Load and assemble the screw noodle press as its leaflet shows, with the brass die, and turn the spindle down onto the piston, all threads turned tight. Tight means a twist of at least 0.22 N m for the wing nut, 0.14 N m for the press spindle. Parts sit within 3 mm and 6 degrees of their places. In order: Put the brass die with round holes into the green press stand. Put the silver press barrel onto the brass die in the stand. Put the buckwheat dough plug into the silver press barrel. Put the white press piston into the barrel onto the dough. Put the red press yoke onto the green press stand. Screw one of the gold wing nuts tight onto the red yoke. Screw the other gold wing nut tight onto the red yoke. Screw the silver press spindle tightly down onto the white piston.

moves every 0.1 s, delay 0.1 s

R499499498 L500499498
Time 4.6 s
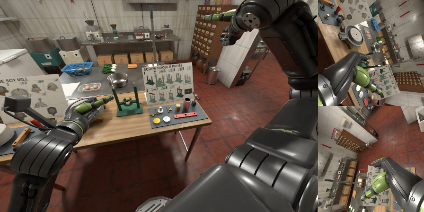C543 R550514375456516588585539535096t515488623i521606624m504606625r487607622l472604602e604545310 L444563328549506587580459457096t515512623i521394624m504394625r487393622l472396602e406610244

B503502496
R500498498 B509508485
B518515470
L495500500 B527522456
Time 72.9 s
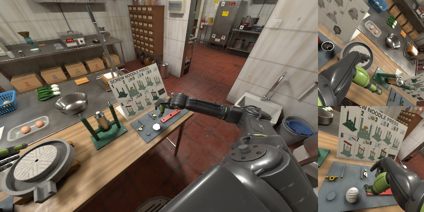C543 R500629377476597501462489592032t515515624i515579626m506544574r490540566l479539560e590581320 L384585291542547578585449485096t515512623i521394624m504394625r487393622l472396602e382595189

R533514519502486488500
R532515518502486489500
R529517517501488490500
R526517514501490491500
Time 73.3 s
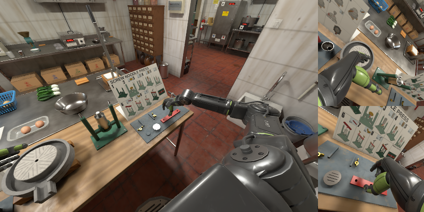C543 R514636385492600500443496582032t515515624i515579626m506544574r490540566l479539560e592577320 L384585291542547578585449485096t515512623i521394624m504394625r487393622l472396602e382595189

R518513509501493494500
R512508506501495496500
hold
R501500500
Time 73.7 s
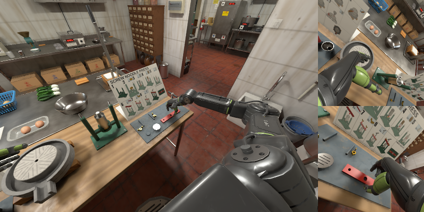C543 R520640388499600500436499577032t515515624i515579626m506544574r490540566l479539560e592577320 L384585291542547578585449485096t515512623i521394624m504394625r487393622l472396602e382595189

hold
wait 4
R499498498
hold
hold
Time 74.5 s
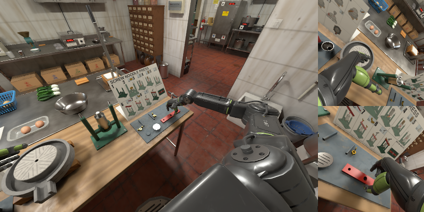C543 R520640388499600500436499577032t515515624i515579626m506544574r490540566l479539560e592578320 L384585291542547578585449485096t515512623i521394624m504394625r487393622l472396602e382595189

hold
R500503500
R500508500501500499500
R499513500
R499516500
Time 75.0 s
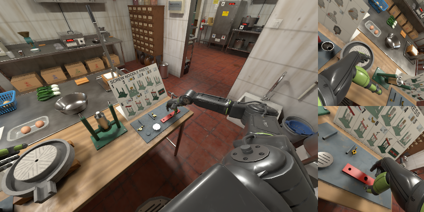C543 R520643388500600501436499577032t515515624i515579626m506544574r490540566l479539560e591579320 L384585291542547578585449485096t515512623i521394624m504394625r487393622l472396602e382595189

R500514499500501500500
R501509499
R500504499
hold
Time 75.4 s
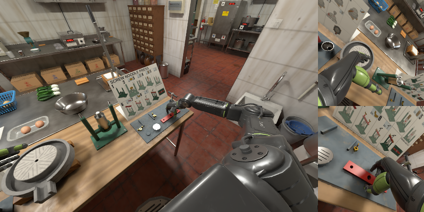C543 R519648388500600501437499578031t515515624i515578626m506544574r490540566l479539560e590581320 L384585291542547578585449485096t515512623i521394624m504394625r487393622l472396602e382595189

Rt500501500i499500500
hold
Rt500505500i499495500
Ri500495500
R501500499i500495500
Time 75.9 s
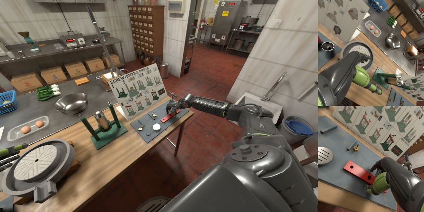C543 R519648389500600501437499578029t515517624i514576626m506544574r490540566l479539560e590581320 L384585291542547578585449485096t515512623i521394624m504394625r487393622l472396602e382596189

Rt500504500i500494500
Rt500504500i500494500
Rt500504500i500494500
Rt500504500i500493500
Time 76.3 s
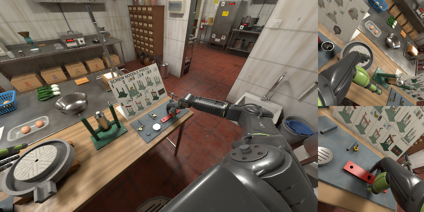C543 R519648389499600501437499578022t515521624i515572626m506543574r490540566l479539560e590581320 L384585291542547578585449485096t515512623i521394624m504394625r487393622l472396602e382595189

Rt500504500i500493499
Rt500499500i500492499
Ri501492500
Rt500501500i500498500
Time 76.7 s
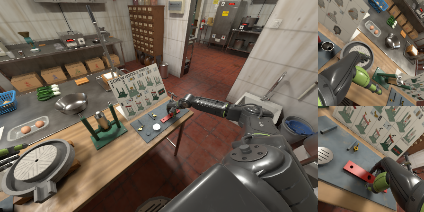C543 R519648389500600501437499578019t515521624i515566626m506543574r490540566l479539560e590581320 L384585291542547578585449485096t515512623i521394624m504394625r487393622l472396602e382595189

Rt501515497i502488496m500500498r500500499l500500499
Rt502527492i504476490m500500497r500500497l500500497
Rt503534488i506468485
R500500499i506469486m500500497r500500497
Rt503533488i506468485m500500497r500500497l501501498
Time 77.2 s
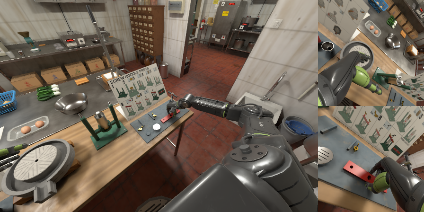C543 R519648388500600501437499578015t515524624i515565625m506544572r490540563l479539557e590581320 L384585291542547578585449485096t515512623i521394624m504394625r487393622l472396602e382595189

Ri506468486m500500497l501501498
Rm500500497r500500497l501501498
R500499499i505469486m500500497r500501497l500500498
R500495499
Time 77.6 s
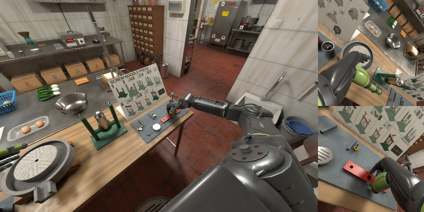C543 R519648389500600501437499578015t515524624i515564625m506544568r490540560l479540555e590581320 L384585291542547578585449485096t515512623i521394624m504394625r487393622l472396602e382596189

R499490498m500500497r500501497l500500498e502493502
R493479496
R485469493
R474464488t506533488i503468485m500501498r500501499l500501498
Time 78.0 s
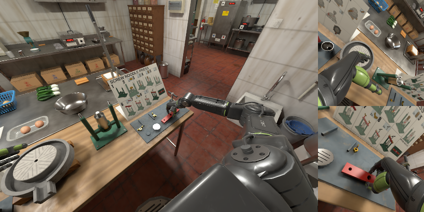C543 R518645387500600501437499578015t513525624i518565625m506544565r490541557l479540553e590579320 L384584291542547578585449485096t515512623i521394624m504394625r487393622l472396602e382595188

R464465484
R459467482
R458468481500499500500t507533488r499501499
R458468481
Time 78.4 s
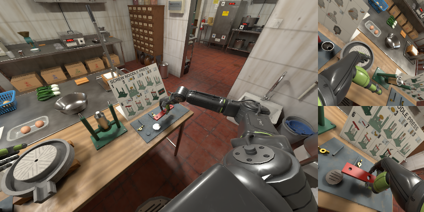C543 R502629381500600501437499578015t514524624i518565625m506545563r490542556l478541551e583580325 L384584291542547578585449485096t515512623i521394624m504394625r487393622l472396602e382595189

R458468481
R458468481
R458469480500499500500
R458469480
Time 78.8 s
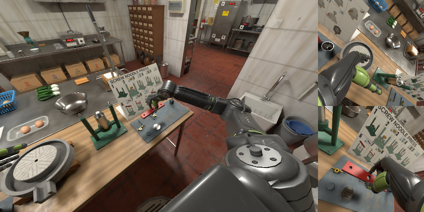C543 R486618374500600501437499577016t516524624i517565625m506545563r490542556l478541551e574582330 L384584291542547578585449485096t515512623i521394624m504394625r487393622l472396602e382595189

R459469481e459495515
R459469481e458492514
R459469481500499500500e455491512
R459469481e453490509
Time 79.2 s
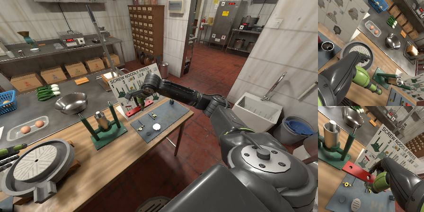C543 R465604365500600501436499577016t516524624i517565625m506545563r490542556l478541551e551580338 L384584291542547578585449485096t515512623i521394624m504394625r487393622l472396602e382595189

R459468481e452488506
R459469481e452484504
R459469481e453483501
R459469481499499501500e453480498
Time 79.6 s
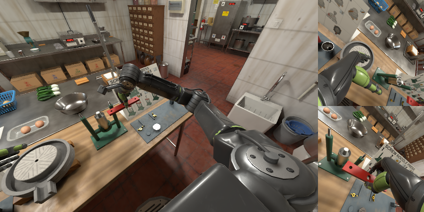C543 R449593358500600501436499576016t516524624i517565625m506545563r490542556l478541551e536576339 L384585291542547578585449485096t515512623i521394624m504394625r487393622l472396602e383595188

R460471482
R463478486t506533488i504469486r500501500
R466487491
R469498497
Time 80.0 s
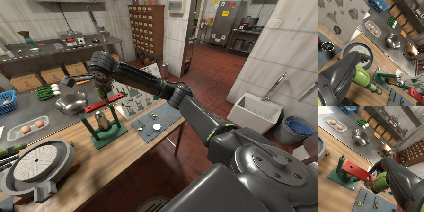C543 R430582350499600499435500576016t517524624i515564625m506545563r490543556l478541551e514567336 L384585291542547578585449485096t515512623i521394624m504394625r487393622l472396602e383595189

R474505502
R482507503t500533487
R489504502
hold
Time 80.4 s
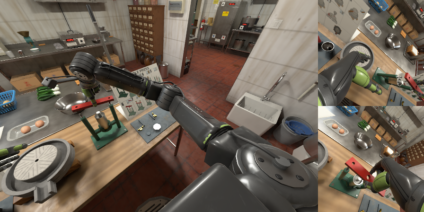C543 R419584351499600499435500576015t521525624i515565625m506545563r490543556l478541551e506566333 L384585291542547578585449485096t515512623i521394624m504394625r487393622l472396602e383595189

Rt498532488
hold
hold
R501498500
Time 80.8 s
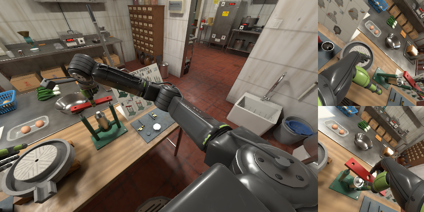C543 R418585351499600500435500576015t519525624i515565625m506545563r490543556l478541551e506566333 L384585291542547578585449485096t515512623i521394624m504394625r487393622l472396602e383595189

hold
R501498499500499500500
R502500499500496500500
R502502500500493500500t499532488i506468486
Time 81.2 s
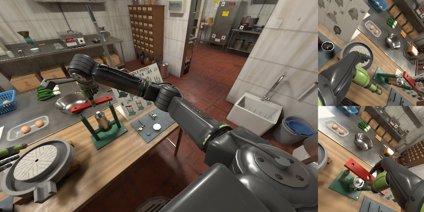C543 R418585351499600500434500575015t519525624i515565625m506545563r490543556l478541551e506566333 L384585291542547578585449485096t515512623i521394624m504394625r487393622l472396602e383595189

R503503500501492500500
R502501500500494500500
R502499499500497500500
hold
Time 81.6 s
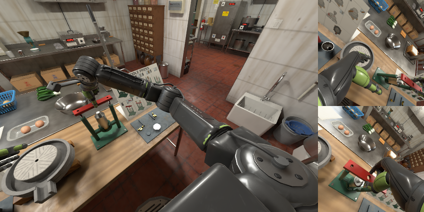C543 R418587351500600500427500568015t516525624i515565625m506545563r490543556l478541551e508568334 L384585291542547578585449485096t515512623i521394624m504394625r487393622l472396602e383595189

hold
hold
hold
hold
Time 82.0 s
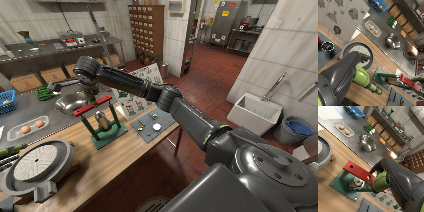C543 R418587351500600500427500568015t515525624i516565625m506545563r490543556l478541551e508568334 L384585291542547578585449485096t515512623i521394624m504394625r487393622l472396602e383595189

R503497500
hold
hold
hold
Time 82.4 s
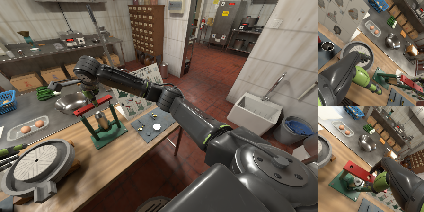C543 R419587351500600500427500568015t515525624i516566625m506545563r490543556l478541551e508568334 L384585291542547578585449485096t515512623i521394624m504394625r487393622l472396602e383595189

R502498499500503500500
R501498499500506501500
R501498498500508501500
R501498498500507501500
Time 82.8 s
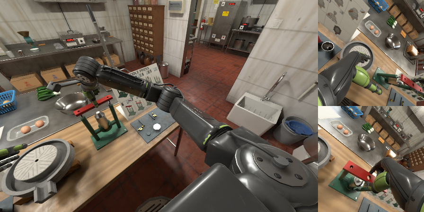C543 R419587351499600500431499572015t515525624i516566626m506545563r490543556l478541551e507568333 L384585291542547578585449485096t515512623i521394624m504394625r487393622l472396602e383595189

R501497498500504501500
hold
R502498500
hold
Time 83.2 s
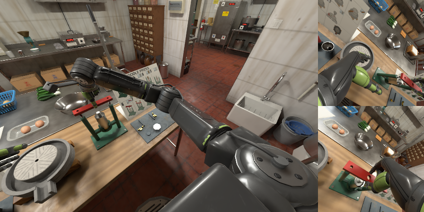C543 R418587351498600500435499576015t515525624i516566626m506545563r490543556l478541551e507568333 L384585291542547578585449485096t515512623i521394624m504394625r487393622l472396602e383595189

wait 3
R502497499501501500500
R502498499
R502501499
R502503499
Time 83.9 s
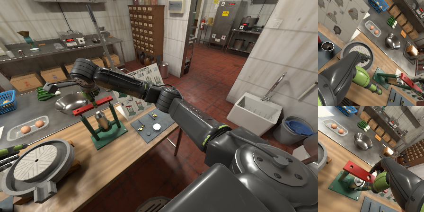C543 R418588351498600501435498576015t515525624i516566626m506545563r490543556l478541551e507568333 L384585291542547578585449485096t515512623i521394624m504394625r487393622l472396602e383595189

R502503500
R501503499
R501504499
R502503499
